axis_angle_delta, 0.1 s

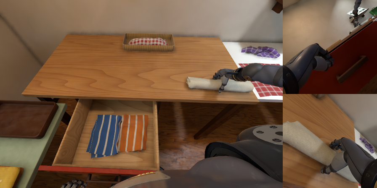R 426 -590 864, 0 0 -100, 93 -37 0, 86, tips 15 -3 125, 21 97 126, 4 98 125, -12 98 121, -27 98 105. L 181 208 782, 56 -55 -61, -43 43 -79, 0, tips 15 -43 124, 21 -53 125, 4 -51 125, -12 -51 121, -27 -53 109. Base. Head -18 54. Camera 120 -23 1406, 56 -18 -81, -31 -95 0

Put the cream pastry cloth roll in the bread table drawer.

right position: -0.1 0.0 -0.3; gripper: 8.6; thumb: 0.0 -0.1 0.0; index: 0.0 0.0 0.0; middle: 0.0 0.1 0.0; ring: 0.0 0.0 0.0; little: 0.0 0.0 0.1
left position: 0.0 0.0 0.0; thumb: 0.1 -0.4 -0.1; index: 0.0 0.3 -0.1; middle: 0.0 0.1 0.0; ring: 0.0 0.0 0.0; little: 0.0 0.0 0.0
base: 0.0 0.0 0.0
